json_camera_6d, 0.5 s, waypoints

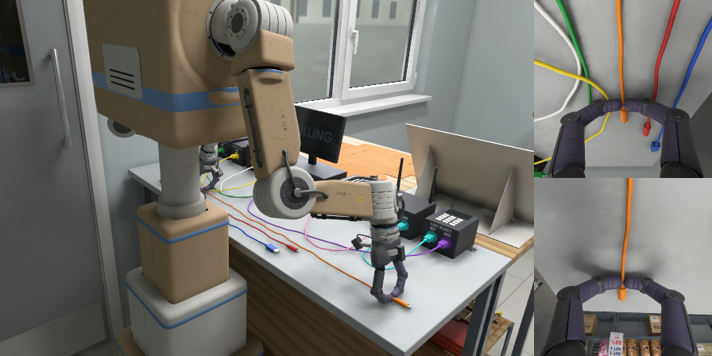R 278 272 910, 15 97 17, 75 -22 62, 1, tips 0 -10 130, 0 8 130. L -226 50 1456, -19 82 53, -74 23 -63, 1, tips 0 9 129, 0 -8 129. Base. Camera 1373, 2 -93 -36
{"right": {"position": [0.278, 0.272, 0.910], "rotation": [-0.641, -0.030, 0.767, 0.752, -0.223, 0.620], "gripper": 0.001, "thumb": [0.000, -0.010, 0.130], "index": [0.000, 0.008, 0.130]}, "left": {"position": [-0.226, 0.050, 1.456], "rotation": [0.644, 0.515, -0.566, -0.740, 0.235, -0.630], "gripper": 0.001, "thumb": [0.000, 0.009, 0.129], "index": [0.000, -0.008, 0.129]}, "base": [0.000, 0.000, 0.000]}

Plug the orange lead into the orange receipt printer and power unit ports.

{"right": {"position": [0.279, 0.248, 0.905], "rotation": [-0.643, -0.028, 0.765, 0.751, -0.222, 0.622], "gripper": 0.000, "thumb": [0.000, -0.008, 0.129], "index": [0.000, 0.003, 0.128]}, "left": {"position": [-0.226, 0.026, 1.450], "rotation": [0.643, 0.516, -0.566, -0.741, 0.231, -0.630], "gripper": 0.000, "thumb": [0.000, 0.008, 0.129], "index": [0.000, -0.004, 0.129]}, "base": [0.000, -0.001, 0.000]}
